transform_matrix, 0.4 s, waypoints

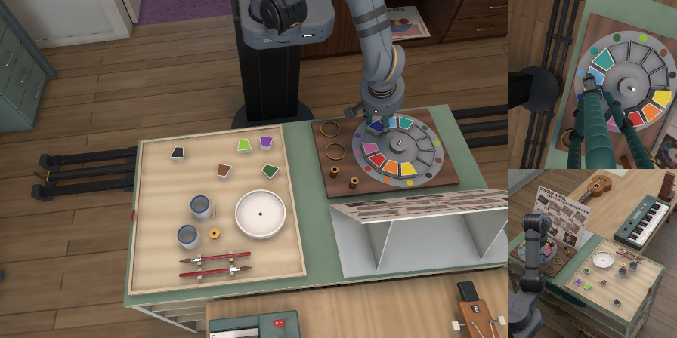R 477 265 54, -17 28 -95, 52 84 15, 54. Base. Camera 1062 -107 880, -50 -1 -87, 10 99 -7
matrix: -0.836 0.523 -0.165 0.477 0.470 0.839 0.275 0.265 0.282 0.152 -0.947 0.054; gripper: 0.054
base: 0.000 0.000 0.000

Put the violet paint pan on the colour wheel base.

matrix: -0.543 0.829 -0.136 0.476 0.819 0.558 0.132 0.178 0.185 -0.040 -0.982 0.075
